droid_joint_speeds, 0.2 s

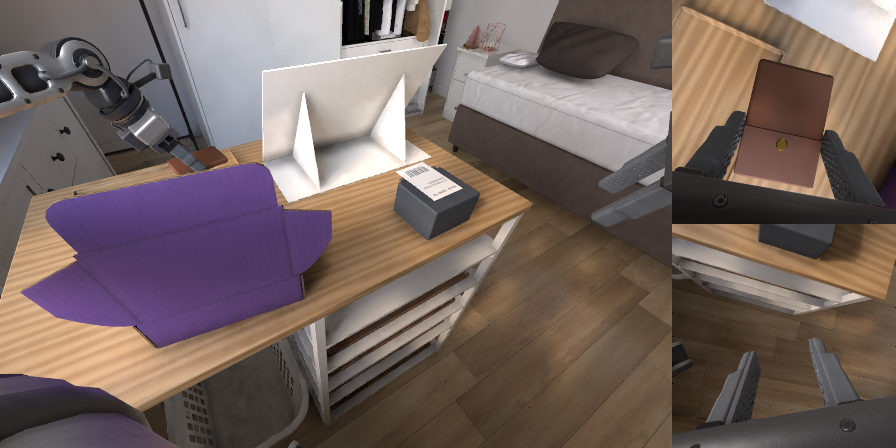R joints 113 51 -98 107 -79 74 -24, 473 -168 1030, 29 24 -93, 95 -19 25, 44. L joints 103 85 -102 86 -78 65 -27, 471 490 935, 41 -19 -89, -43 -90 -1, 67. Torso joints 360. Base. Head 22 44. Camera 116 31 1237, 67 27 -70, 38 -93 0

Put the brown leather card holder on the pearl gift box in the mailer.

[0.00, 0.00, 0.00, 0.00, 0.00, 0.00, 0.00, 0.60, -0.01, 0.59, 0.13, 1.18, -0.18, 0.09, 0.25, 0.47, 0.000, 0.000, 0.000, 0.00, 0.00, 0.00]
